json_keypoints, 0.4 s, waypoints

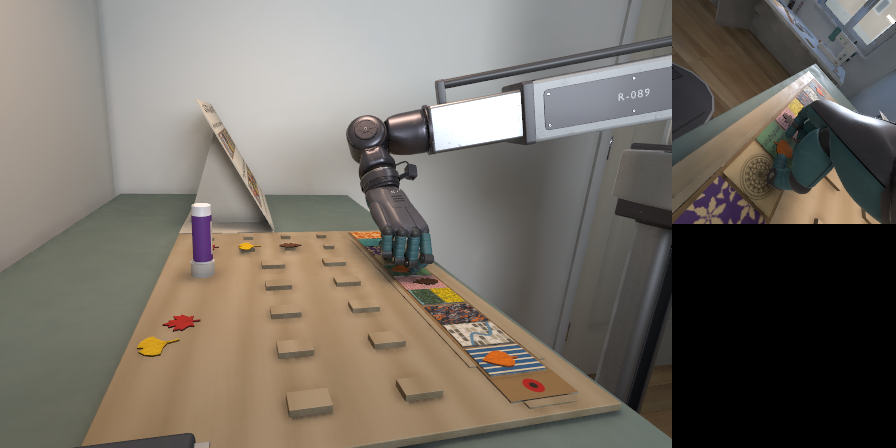R 553 -139 870, -1 2 -100, -8 100 2, 13, tips 17 25 104, 18 70 105, 6 37 87, -8 32 78, -18 33 71. Base. Camera 880 365 1100, -37 -89 -26, -93 36 5
{"arm": {"points": [553.3, -141.1, 989.7, 553.9, -155.5, 869.5, 551.4, -122.8, 870.0], "thumb": [17.0, 25.5, 104.0], "index": [17.5, 69.7, 105.1], "middle": [5.9, 36.7, 86.5], "ring": [-8.5, 31.7, 78.3], "little": [-18.4, 32.6, 70.6]}, "base": [0.0, 0.0, 0.000]}

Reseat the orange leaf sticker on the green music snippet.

{"arm": {"points": [553.4, -141.1, 989.2, 553.7, -151.1, 869.0, 551.9, -127.6, 869.4], "thumb": [16.9, 30.2, 104.0], "index": [18.7, 61.5, 104.0], "middle": [5.8, 36.4, 86.2], "ring": [-8.8, 31.2, 77.1], "little": [-17.8, 32.5, 70.4]}, "base": [0.0, 0.1, 0.000]}
